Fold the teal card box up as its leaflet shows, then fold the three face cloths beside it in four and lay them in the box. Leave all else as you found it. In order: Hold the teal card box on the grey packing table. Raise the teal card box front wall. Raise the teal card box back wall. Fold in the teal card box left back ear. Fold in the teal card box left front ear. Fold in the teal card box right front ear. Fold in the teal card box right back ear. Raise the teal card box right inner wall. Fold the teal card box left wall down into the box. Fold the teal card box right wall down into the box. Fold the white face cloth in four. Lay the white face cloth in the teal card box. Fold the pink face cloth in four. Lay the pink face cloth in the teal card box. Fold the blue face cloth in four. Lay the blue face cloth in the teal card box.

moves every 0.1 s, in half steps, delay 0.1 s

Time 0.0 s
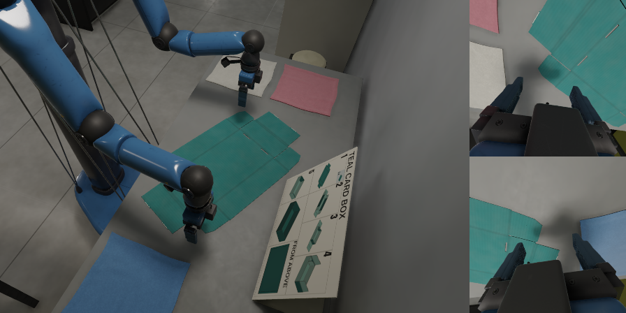C553 R487714347500600500466500406094e419659389 L524707476500600500467500406094e449663501

hold
R507504510500492500500 L499506488500504500500
R519510523502480499500 L500514470500510500500
R528514532503470500500 L501520457500514500500
R529514533501468502500 L501522454500514500500
R529514533503470500500 L500522453500514500500
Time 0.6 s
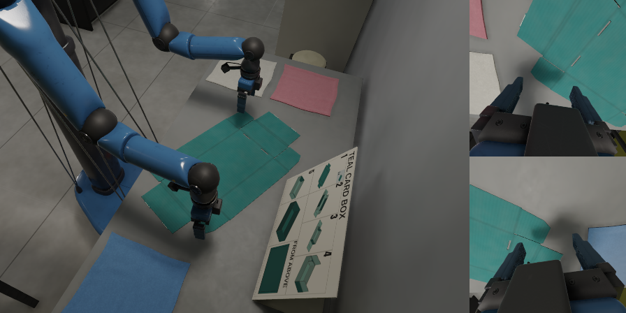C553 R492716352500600501483501402094e421659389 L524710469500600500459500409094e450663499

R526516533503470500500 L501522454500514500500
R528514534502468499500 L500522456500514500500
R529514533502468499500 L500522456499516498500
R526514533503470500500 L500520456499516498500
R526514533503470500500 L501520454498514501500
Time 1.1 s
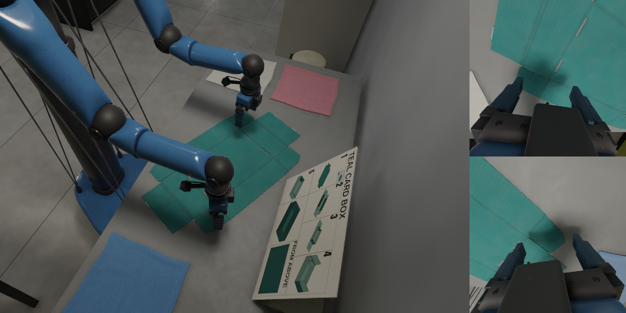C553 R500721362499600503512503401094e426656391 L524717457500600501447501415094e453661494

R529514533503470500500 L501522454498514501500
R529516533503470500500 L501522454499514498500
R529514533502470499500 L499522454500514500500
R528514534502470499500 L500520456500514500500
R526514533503470500500 L500520456499514498500
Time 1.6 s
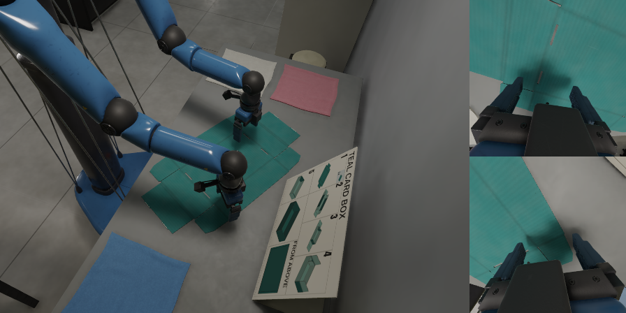C553 R508725371497600504540505409094e434652393 L524723444500600500436500423094e457658488

R526514533503468500500 L500520456499514498500
R528514532502470499500 L500522456500514500500
R529514533502470499500 L501522454500516500500
R521510525500478500500 L501514467500512500500
R508504511500490500500 L499504486
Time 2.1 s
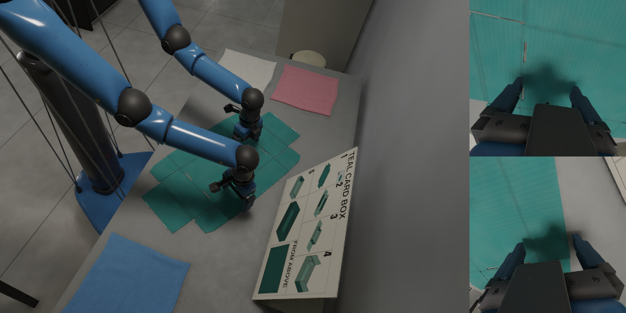C553 R516729379496600505565507424094e444645394 L524729432500600501426500433094e462653480

hold
hold
hold
hold
L500502500
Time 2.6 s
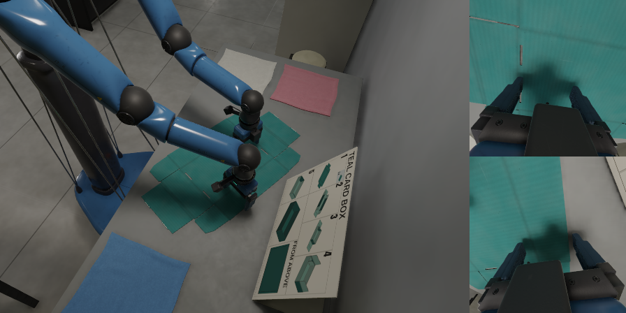C553 R516729380496600505566507425094e445644395 L524729431500600501425500434094e462652478

L502504499
L502506499
R500498500 L500508500
L498508501
L498508501
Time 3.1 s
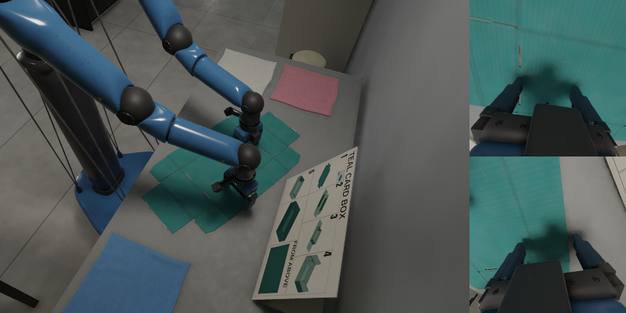C553 R516729380496600505566507425094e445644395 L524731431500600501425500434094e463651478

L500508500
L502508499
L500508500
L498508501
L498508501
